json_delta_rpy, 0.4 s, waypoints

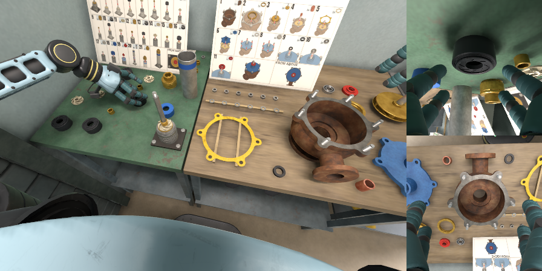R 402 -299 1120, 0 0 -100, 0 100 0, 112, tips 19 -66 131, 19 66 131, -19 66 131, -19 -66 131. L 512 339 868, 37 -53 -77, 82 57 0, 66, tips 19 41 131, 19 -41 131, -19 -41 131, -19 41 131. Base. Camera 120 15 1290, 52 11 -85, 21 -98 0

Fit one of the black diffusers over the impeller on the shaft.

{"right": {"index": {"index_x": 0.0, "index_y": -0.1, "index_z": 0.0}}, "left": {"position": {"x": -0.3, "y": 0.2, "z": -15.1}, "rotation": {"roll": 0.0, "pitch": 0.1, "yaw": 0.0}, "thumb": {"thumb_x": 0.0, "thumb_y": 0.6, "thumb_z": 0.4}, "index": {"index_x": 0.0, "index_y": -1.0, "index_z": 0.1}, "middle": {"middle_x": 0.0, "middle_y": -0.3, "middle_z": 0.0}}, "base": {"forward": -0.1, "left": -0.1, "turn_left": 0.0}}
